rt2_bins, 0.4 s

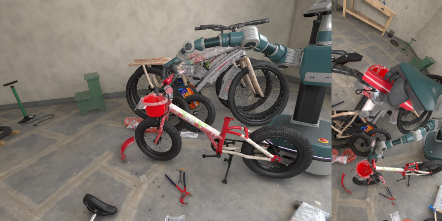R 584 -691 666, 17 -5 -98, 45 -89 12, 30, tips 15 22 125, 21 68 126, 4 67 125, -13 66 122, -28 63 110. Camera 1400 -1 918, -68 -62 -40, -64 76 -9

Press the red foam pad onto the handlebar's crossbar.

0 129 128 129 133 129 133 215 128 128 128 128 128 128 128 128 128 128 128 128 128 128 128
